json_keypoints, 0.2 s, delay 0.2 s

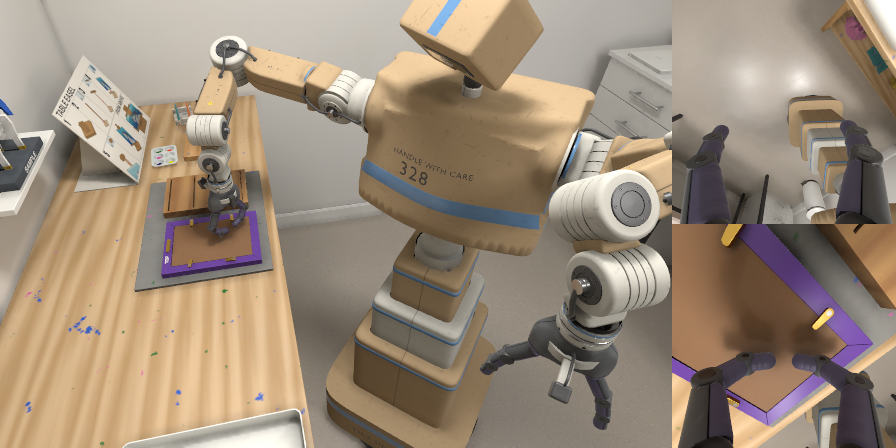R 240 -508 35, 0 0 -100, -99 13 0, 16, tips 0 -17 130, 0 16 131. L 454 279 283, 0 0 -100, 0 -100 0, 126, tips 0 75 146, 0 -74 147. Base. Camera 847 189 857, -63 -38 -67, -51 86 0
{"right": {"points": [240.7, -508.5, 154.8, 258.2, -510.8, 34.8, 222.2, -506.1, 34.9], "thumb": [0.0, -16.8, 129.6], "index": [0.0, 16.1, 130.5]}, "left": {"points": [454.5, 278.2, 402.9, 454.2, 205.5, 282.7, 454.3, 351.6, 283.1], "thumb": [0.0, 74.6, 146.0], "index": [0.0, -74.0, 146.6]}, "base": [0.0, 0.0, 0.000]}

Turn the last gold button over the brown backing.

{"right": {"points": [287.9, -470.3, 155.9, 305.4, -463.1, 36.0, 271.3, -476.5, 35.8], "thumb": [0.0, -17.1, 130.2], "index": [0.0, 15.8, 130.8]}, "left": {"points": [453.7, 278.6, 403.3, 453.5, 205.8, 283.1, 453.6, 351.9, 283.4]}, "base": [-0.1, 0.0, 0.000]}
